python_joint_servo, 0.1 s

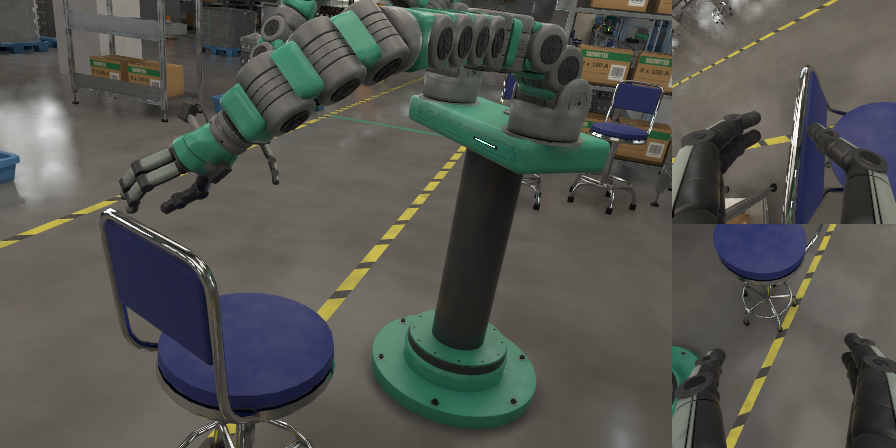R joints -17 19 22 22 32 9 -38, 695 -69 685, 25 53 -81, 96 -27 12, 126, tips 0 -75 146, 12 74 147, -12 74 147. L joints 8 29 14 1 41 23 -16, 939 479 833, 64 -30 -70, -72 -56 -41, 51, tips 0 34 145, 12 -33 146, -12 -34 146. Camera 956 1223 1122, -34 -85 -39, -94 33 9
right.servo_j([-0.295, 0.333, 0.383, 0.392, 0.561, 0.157, -0.656])
right.gripper.move(0.126)
right.move_thumb(0.000, -0.075, 0.146)
right.move_index(0.012, 0.074, 0.147)
right.move_middle(-0.012, 0.074, 0.147)
left.servo_j([0.135, 0.507, 0.246, 0.020, 0.710, 0.399, -0.278])
left.gripper.move(0.051)
left.move_thumb(0.000, 0.034, 0.145)
left.move_index(0.012, -0.033, 0.146)
left.move_middle(-0.012, -0.034, 0.146)

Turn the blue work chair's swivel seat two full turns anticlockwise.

left.servo_j([0.214, 0.523, 0.196, 0.007, 0.737, 0.405, -0.344])
left.move_thumb(0.000, 0.035, 0.145)
